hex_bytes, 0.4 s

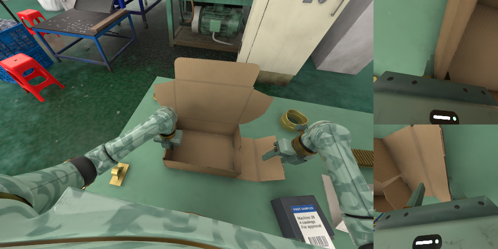R 346 550 219, -26 96 4, 95 27 -16, 56. L -75 585 294, 0 100 1, 99 0 -16, 9. Base. Head 11 54. Camera 608, 0 81 58, 100 0 0

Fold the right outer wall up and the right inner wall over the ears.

7F45717B15CE80380BBF3800800800800800800EDD800800800800800
